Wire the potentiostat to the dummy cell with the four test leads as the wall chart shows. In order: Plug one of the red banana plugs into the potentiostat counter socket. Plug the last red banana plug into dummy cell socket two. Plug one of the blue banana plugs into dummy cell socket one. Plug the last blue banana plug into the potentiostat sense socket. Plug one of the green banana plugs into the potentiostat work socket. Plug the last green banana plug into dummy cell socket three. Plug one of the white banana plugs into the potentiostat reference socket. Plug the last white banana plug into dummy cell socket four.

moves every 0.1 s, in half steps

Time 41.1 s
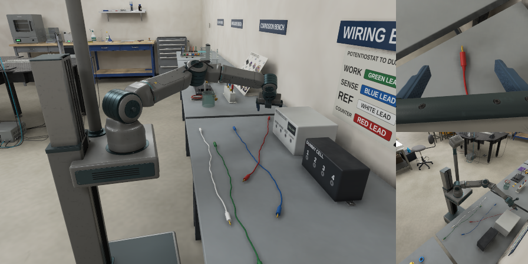C523 R595615593521578559594500467101e497555550

R514552530500498500460
R512550529500500500460
R508538520500500500469
R506524511
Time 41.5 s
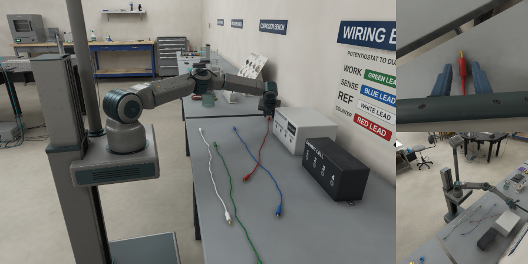C523 R598626599520579559595500468030e501563548

R503516507
R501514504
R502510502
hold
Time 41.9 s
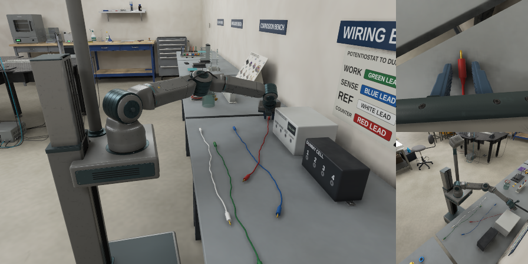C523 R598628600520578559595500468030e502565547

R500502500
R500502500500500500470
hold
hold
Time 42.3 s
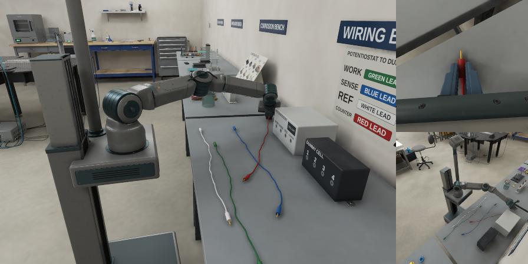C523 R598628600520578559595500468011e502566547

hold
R500498500
R500484500
R500466500
R498450498
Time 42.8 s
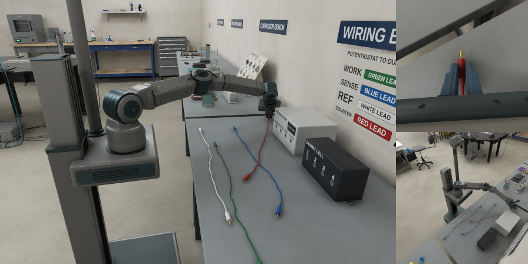C523 R598625600520578559595500468011e502564547

R500446498
R500454500
R500466500
R500482500
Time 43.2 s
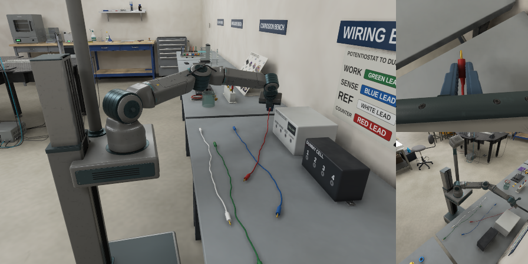C523 R598615600520578559595500468011e501558547

hold
hold
R482496490500506500500
R460492479500512500500
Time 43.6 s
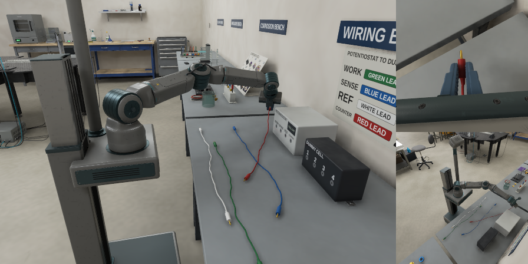C523 R598615600520578559594500467011e499557549

R433486471500520500500
R418486462500526500500e391440568
R408486451500530500500e384442560
R408486445500532502500e390446545
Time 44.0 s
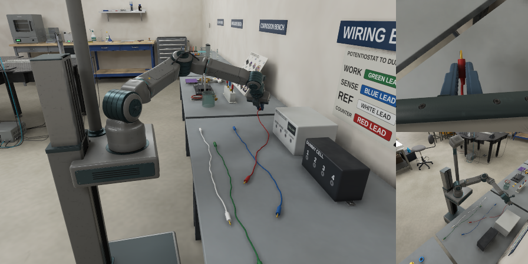C523 R581612591531578555587500450011e478544562

R417488432500534502500
R426490420498534502500
R441492407498534502500
R455496398500532502500e452472504
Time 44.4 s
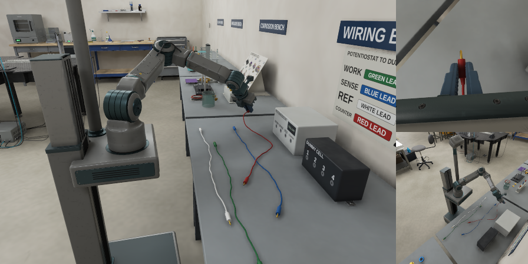C523 R565609575543578545572500430011e459534566

R475498392500530500500e476480499
R488500389500530500500e497486495
R499502385500528502500e516492491
R507504385500526502500e527496490
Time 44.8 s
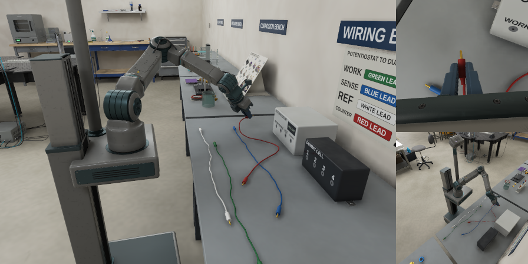C523 R562609554551578536557501418011e458530566

R511504386498526500500e534498487
R511504386498526500500e538500486
R515504387500528500500e547504482
R520506390500528500500e551508481
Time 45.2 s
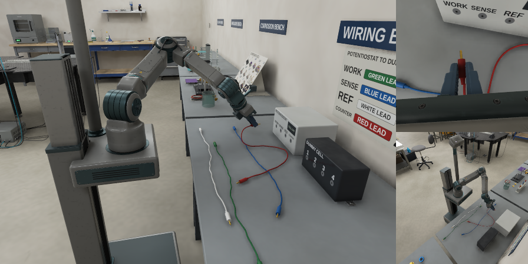C523 R564610527557578524538501407011e466531562

R527510404500524500500e554512479
R536514422500522500500e554518479
R544516440500520500500e549522482
R547516455498516500500
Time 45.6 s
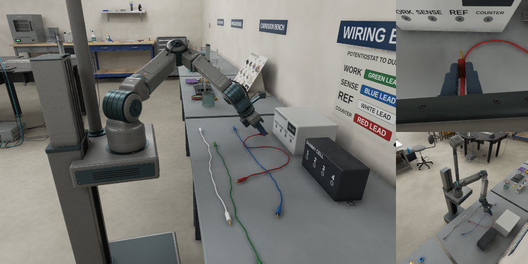C523 R572613509560578514522501402011e478534558

R549518466498512500500
R551518472500512500500
R547516480500510500500
R536512485500508500500
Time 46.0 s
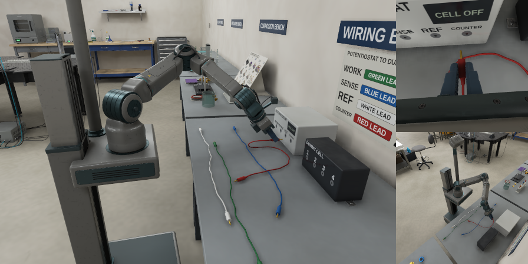C523 R582617503561579508513500401011e487538554

R520506492
hold
R500500500
hold
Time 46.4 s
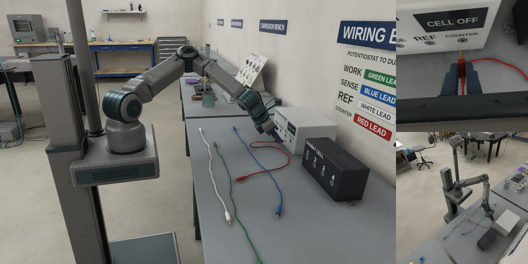C523 R585618502561579507511500401011e488540553

hold
hold
hold
R511498498
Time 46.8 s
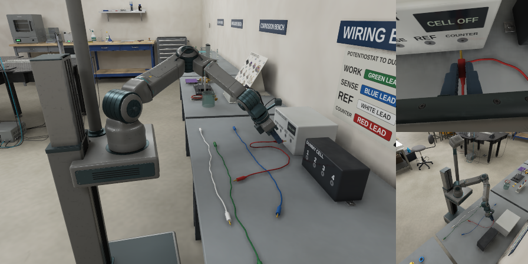C523 R585618502561579507511500401011e488540553

R522496495
R526498495
R523498499e511512496
R520498502
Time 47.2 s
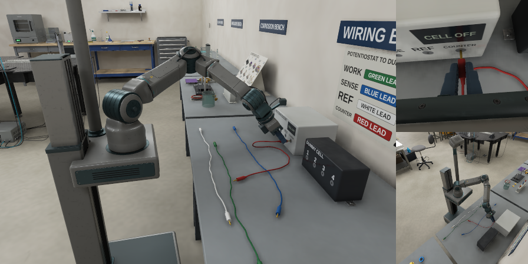C523 R590617501561579507511500401011e491541551

R522500503
R524500501
R524500501
R520500502
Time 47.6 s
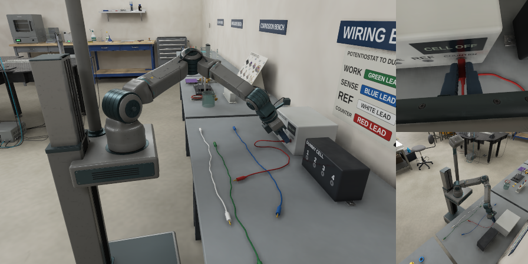C523 R593617502561579507511501401011e493542550

hold
R504500501
R498500500
R496500499
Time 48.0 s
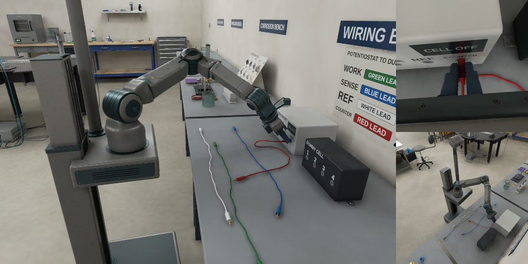C523 R593617502561579507511500401011e493542550

hold
hold
R496498499500500500519
hold
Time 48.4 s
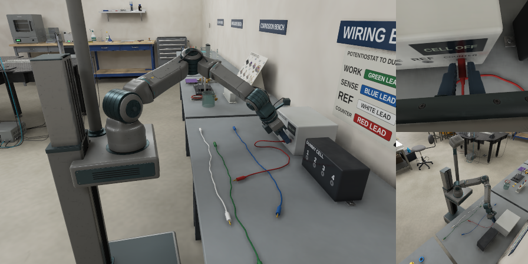C523 R593617502562578507511500401016e493542550

hold
hold
R492490498500502500500
R479472495500506500500
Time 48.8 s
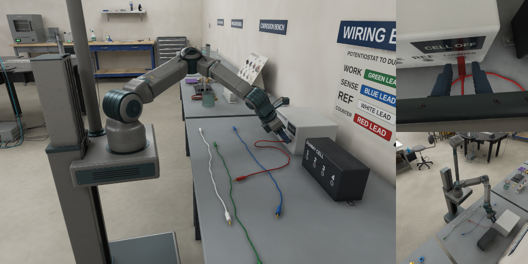C523 R592616501562578507510500401030e492541550

R465460490500512500500
R457462480500520500500
R462472475500528500500e463482520
R473484474500536500500e471496520
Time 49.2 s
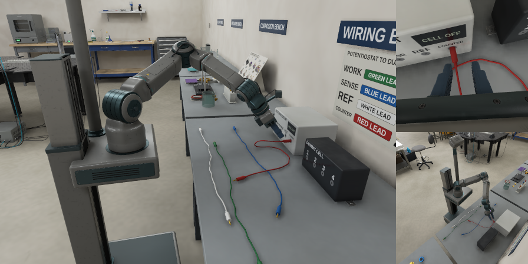C523 R584608497562578496493501400030e485535553

R481492475498538502500e475504521
R485496476498540502500
R483498476500540500500
R483500474500540500500
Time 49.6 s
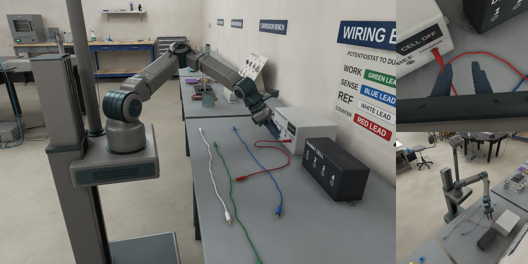C523 R580608492558578478465500406030e480536557

R481500473500540500500
R481500473500538500500
R481500473500538500500e498544520
R482502471500540500500
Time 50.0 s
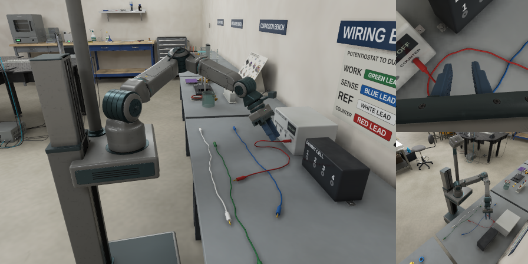C523 R576608486550578463440500420030e479541560

R479502473500540500500
R479502473500540500500
R479500475500540500500
R479500475500540500500
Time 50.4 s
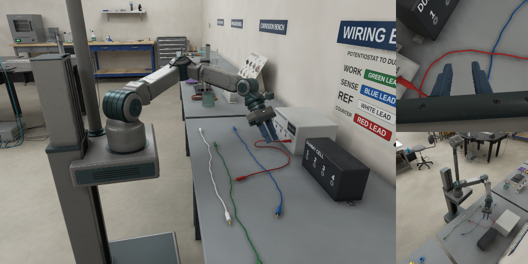C523 R572608481539578451421500438030e480552563

R479502475500540500500
R479502473500540500500
R479502475500538500500
R479500475500538502500
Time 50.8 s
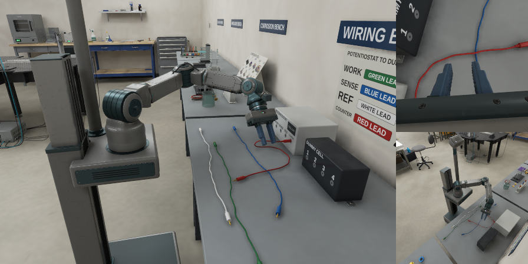C523 R567608475521578441406500467030e484560562

R479500477500540500500
R479502477500540500500
R479502477500538500500
R479500477500538500500
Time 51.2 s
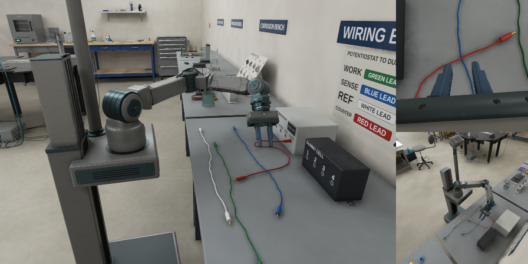C523 R563608471505578438400500492030e489565559

R479502477500540500500e529526478
R478502479500540502500
R480502479500538502500
R480504481500538500500
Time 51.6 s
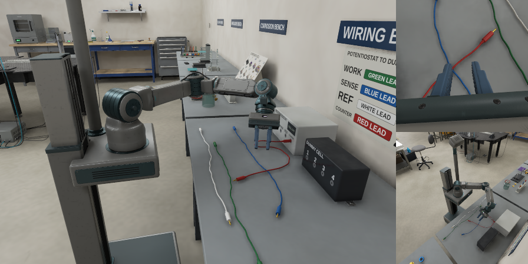C523 R558609466487578439402500521030e495569554

R479504483500540500500
R480504481500540500500
R480504481500538500500
R481506484500538500500
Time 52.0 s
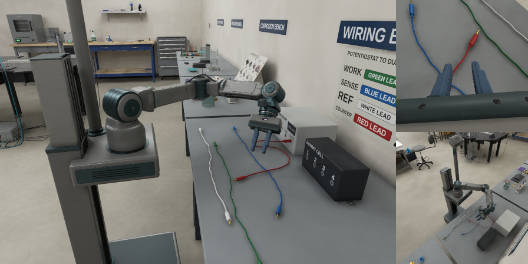C523 R553610462468578446414500552030e502571548

R479508483500538500500
R476510478502540500500
R475512474502540500500
R474516472500538500500
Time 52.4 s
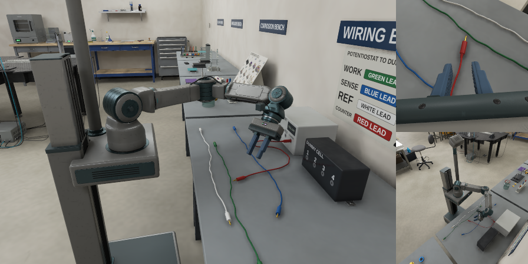C523 R549612458455578456430500572030e508571540

R472520471500538500500
R473522474500536500500
R480518477500530500500e519516467
R487514485500522500500
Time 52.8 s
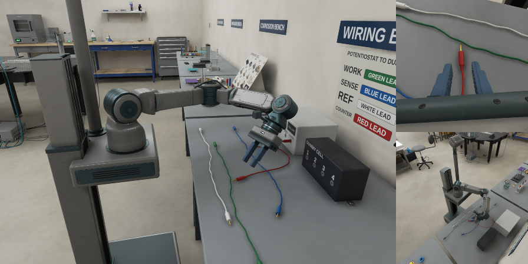C523 R543616452445578470453500588030e513574532

R492508492500512500500
hold
hold
hold
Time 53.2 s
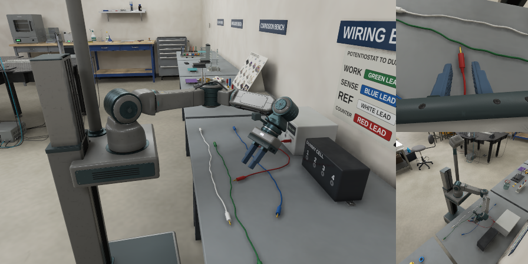C523 R543617451444578472456500590030e514575530

R491516494
R482532490502498500500
R478540489502496500500
R480536489500496500500
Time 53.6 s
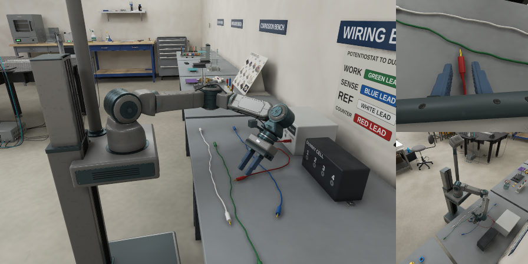C523 R539623449444578472455500589030e514577531

R487528493
R493520494
R497516497
R497514497
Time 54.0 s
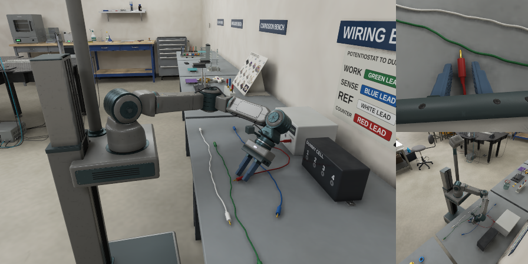C523 R537628448444578471454500589030e513580532

hold
R498504500
R498504500500500500470
hold
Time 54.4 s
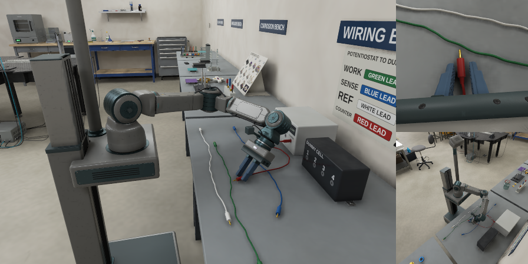C523 R537628449444578471454500589022e513580532

hold
hold
R498494498
R498478498
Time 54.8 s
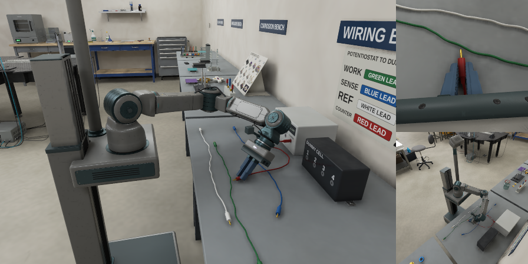C523 R537627448444578471454500589011e513580532

R500460498
R500446500
R500448500e502480498
R500458500
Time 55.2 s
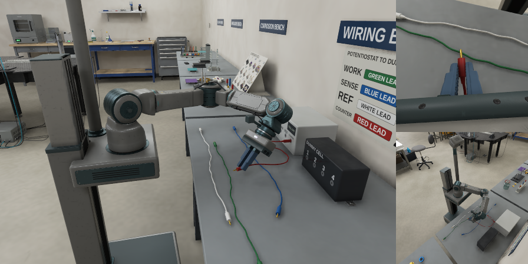C523 R537617448445578471454500589011e513575532

R500476500
hold
hold
hold
R502498498500494500500
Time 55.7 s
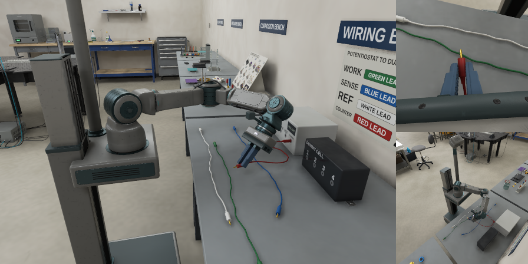C523 R537615448444578471454500589011e513574532

R507498497500486500500
R511498496500478500500
R515498495500470500500
R519498496500466500500
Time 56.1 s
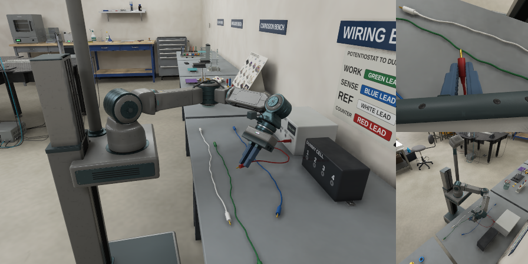C523 R539615448449578463441500581011e511574535

R519498496500464500500
R520498494500462500500
R522496495500460500500
R521496497500462500500
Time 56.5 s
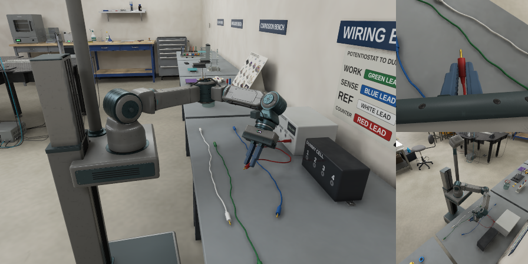C523 R544614446461578451421499561011e508573540

R521498497498462500500
R523498497498462500500
R523498497500462500500e483496523
R521498497500462500500e485496519
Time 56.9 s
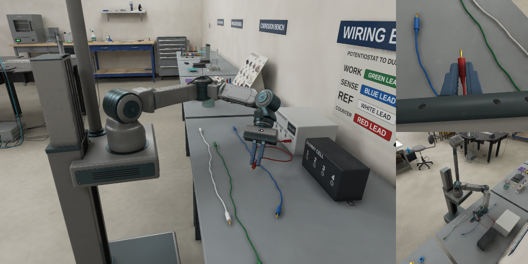C523 R549614446477578442407499537011e504572545

R523498497500462500500
R523496499500462500500
R523496499500462498500
R523498499500462498500
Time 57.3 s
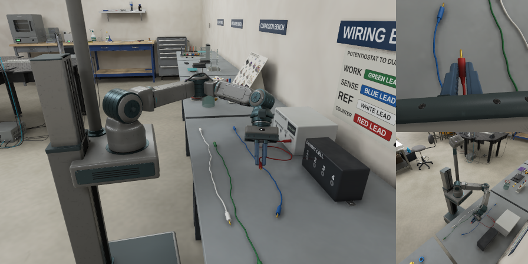C523 R554613445494578438400500509011e500568549

R523498499500462500500
R523498499500462500500
R522496501500462500500
R520498500500462500500e491462502
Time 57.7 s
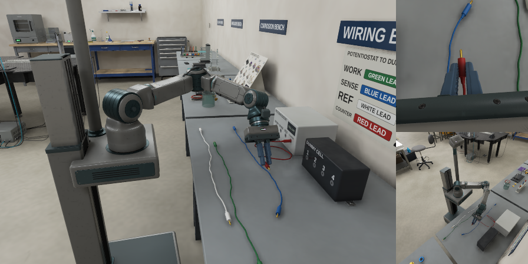C523 R559613445512578439402499481011e498561551

R522498501500462500500e495458497
R522498501500462500500e495450493
R522496501500462498500e496444489
R520498500500462498500e500446484
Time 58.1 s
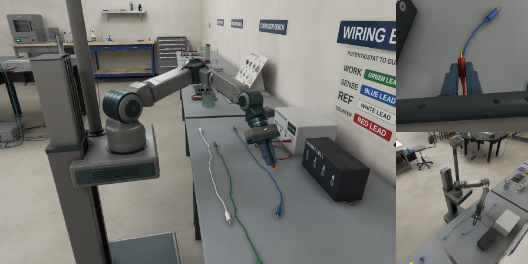C523 R563612446529578444411500454011e497551549

R520500502500462500500
R521500505500460500500
R521500505500460500500
R520498502500462500500e510474475
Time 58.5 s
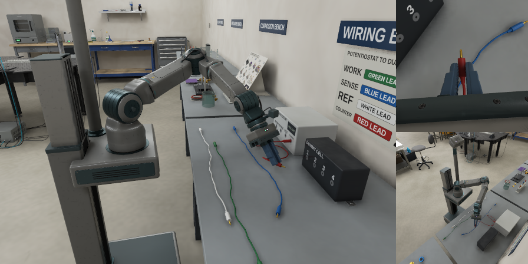C523 R568612446543578455428500431011e498540544

R520500504500462500500e513490480
R519500506500462500500e517500479
R519500506500460500500
R520500504500460500500
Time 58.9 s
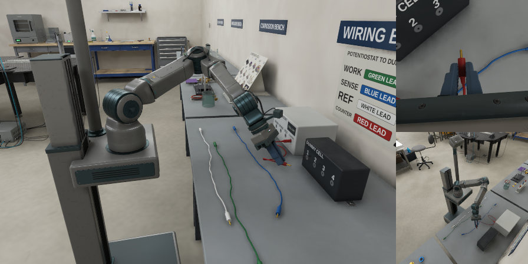C523 R572612447554578468450499413011e501539540

R518502504500462500500
R521502507500462500500
R527504508500462500500e526508467
R538508506500462500500e531514462
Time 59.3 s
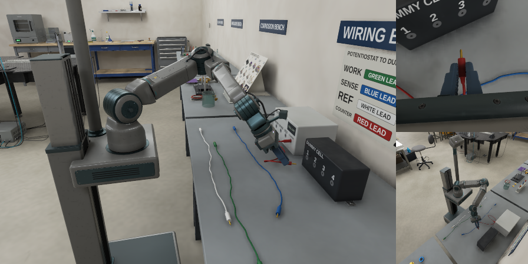C523 R577613449560578485476499403011e506539533

R546512506500462500500e532516456
R545516508502464498500e533518454
R541518509502466498500
R531514507500474500500
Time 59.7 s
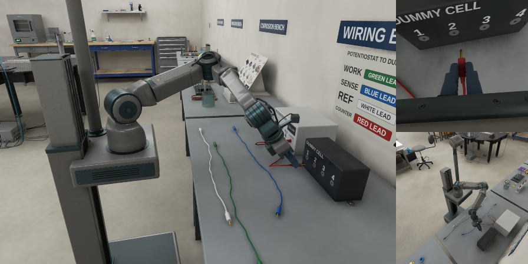C523 R585616450562578500500500400011e513543524

R520510504500484500500
R508504502500492500500
R502500500
hold
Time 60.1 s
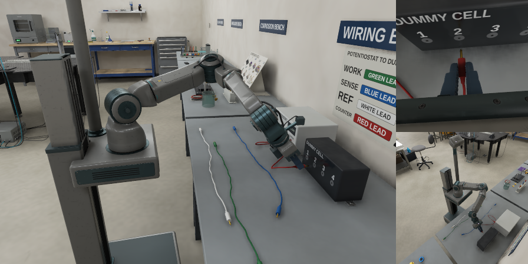C523 R589618451562578507511500401011e515544521

hold
R510498502
R518498504
R521500505
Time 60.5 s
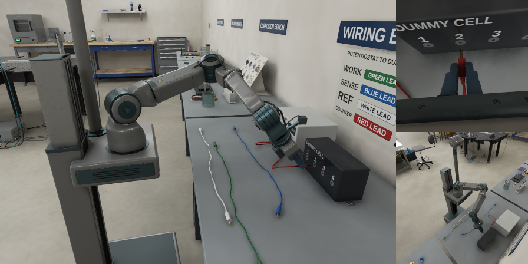C523 R591617452562578507511500401011e515544521

R521500505
R520500502
R518500500
R518500500
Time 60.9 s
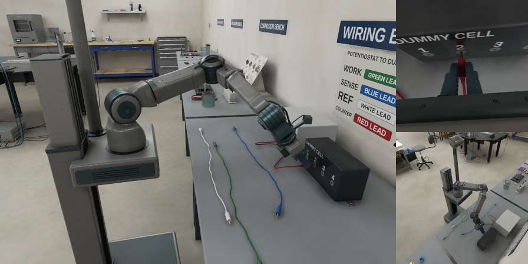C523 R595617452562578507511500401011e515545520

R520500502
R522500503
R522500503
R520500502
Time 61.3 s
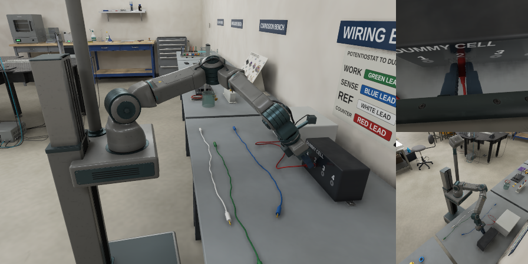C523 R598617452561579507511500401011e516546519

R512500503
R504500501
R498500502
R496500501
